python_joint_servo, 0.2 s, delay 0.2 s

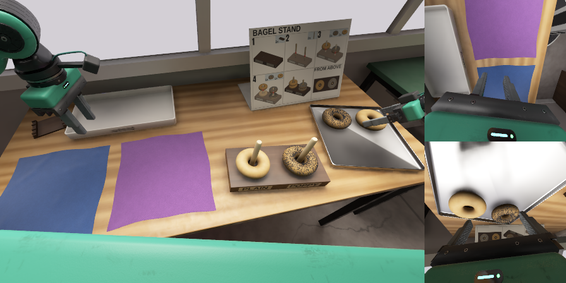R joints 78 83 -84 91 -74 56 -33, 600 -548 91, 44 31 -84, -57 82 1, 110. L joints 77 69 -56 128 101 -110 -31, 421 327 215, -1 -1 -100, -100 1 1, 38. Torso joints 558. Base. Camera 128 2 541, 60 3 -80, 4 -100 0
right.servo_j([1.363, 1.446, -1.464, 1.589, -1.296, 0.976, -0.573])
right.gripper.move(0.110)
left.servo_j([1.341, 1.206, -0.969, 2.235, 1.761, -1.919, -0.537])
left.gripper.move(0.038)
torso.move(0.558)
base.move(0.000, 0.000, 0.000)

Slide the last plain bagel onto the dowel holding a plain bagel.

right.servo_j([1.379, 1.399, -1.523, 1.446, -1.359, 0.895, -0.432])
left.servo_j([1.344, 1.206, -0.968, 2.235, 1.765, -1.922, -0.536])
torso.move(0.556)
